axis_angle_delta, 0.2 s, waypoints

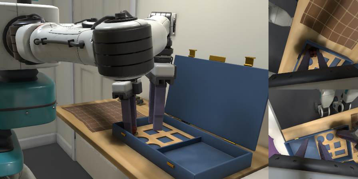R 340 -330 106, 0 0 -100, 34 94 0, 44. L 356 -167 25, 7 -9 -99, 79 61 0, 28. Base. Camera -64 -913 364, 48 84 -23, 87 -49 3

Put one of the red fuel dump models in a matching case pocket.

left position: 0.0 0.0 0.0; gripper: 4.3
base: 0.0 0.0 0.0
